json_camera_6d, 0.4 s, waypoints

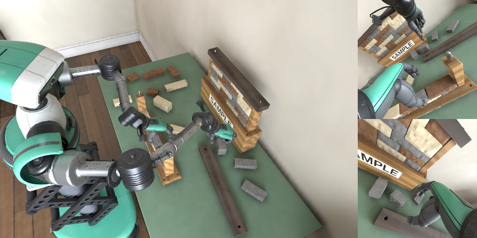R 187 94 1069, -1 63 77, 98 -15 14, 64, tips 15 7 124, 24 86 126, 6 87 125, -10 40 66, -22 39 60. L -81 92 1070, 3 64 77, -92 33 -24, 65, tips 15 -7 125, 24 -86 126, 6 -87 125, -10 -41 62, -21 -40 57. Base. Camera 1837, 0 -63 -78
{"right": {"position": [0.187, 0.094, 1.069], "rotation": [-0.204, -0.759, 0.618, 0.979, -0.152, 0.137], "gripper": 0.064, "thumb": [0.015, 0.007, 0.124], "index": [0.024, 0.086, 0.126], "middle": [0.006, 0.087, 0.125], "ring": [-0.010, 0.040, 0.066], "little": [-0.022, 0.039, 0.060]}, "left": {"position": [-0.081, 0.092, 1.070], "rotation": [0.402, 0.694, -0.597, -0.915, 0.326, -0.237], "gripper": 0.065, "thumb": [0.015, -0.007, 0.125], "index": [0.024, -0.086, 0.126], "middle": [0.006, -0.087, 0.125], "ring": [-0.010, -0.041, 0.062], "little": [-0.021, -0.040, 0.057]}, "base": [0.000, 0.000, 0.000]}

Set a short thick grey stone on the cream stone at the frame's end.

{"right": {"position": [0.211, 0.090, 1.136], "rotation": [-0.042, -0.773, 0.633, 0.999, -0.031, 0.029], "gripper": 0.064, "thumb": [0.015, 0.007, 0.124], "index": [0.024, 0.086, 0.125], "middle": [0.006, 0.086, 0.125], "ring": [-0.010, 0.040, 0.066], "little": [-0.022, 0.039, 0.060]}, "left": {"position": [-0.124, -0.042, 1.103], "rotation": [0.394, 0.703, -0.592, -0.919, 0.300, -0.256], "gripper": 0.064, "thumb": [0.015, -0.007, 0.125], "index": [0.024, -0.087, 0.126], "middle": [0.006, -0.087, 0.125], "ring": [-0.010, -0.041, 0.065], "little": [-0.021, -0.040, 0.058]}, "base": [0.000, 0.000, 0.000]}
